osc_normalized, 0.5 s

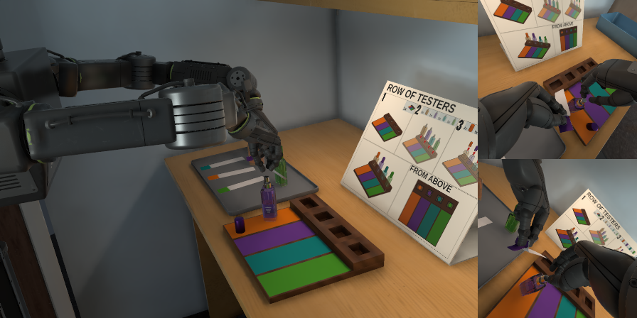R 549 86 153, 0 0 -100, 98 22 0, 5, tips 13 31 105, 20 48 105, 5 48 105, -8 34 56, -18 33 50. L 547 164 154, -50 -58 -64, -85 20 49, 0, tips 12 -31 106, 19 -40 105, 5 -39 106, -8 -36 47, -18 -35 43. Base. Camera 344 -901 604, 13 91 -39, 97 -19 -12

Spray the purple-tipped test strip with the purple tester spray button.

[-0.001, -0.003, -0.009, 0.000, 0.000, 0.000, 0.89, 0.000, 0.000, 0.000, 0.000, 0.000, 0.000, 0.000, 0.000, 0.000, 0.000, 0.000, 0.000, 0.000, 0.000, 0.000, -0.028, -0.064, 0.005, -0.008, 0.007, 0.002, 1.00, 0.000, 0.000, 0.000, 0.000, 0.000, 0.000, 0.000, 0.000, 0.000, 0.000, 0.000, 0.000, 0.000, 0.000, 0.000, 0.000, 0.000, 0.000]
